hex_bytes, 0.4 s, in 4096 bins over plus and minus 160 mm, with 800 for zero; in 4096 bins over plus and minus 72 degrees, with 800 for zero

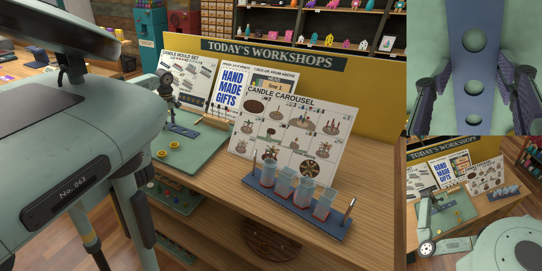R -185 628 1037, 0 100 0, -54 0 -84, 58. Base. Camera 652, -1 56 83, 100 2 0

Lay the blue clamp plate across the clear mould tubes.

85F8037628008008009B9800800800
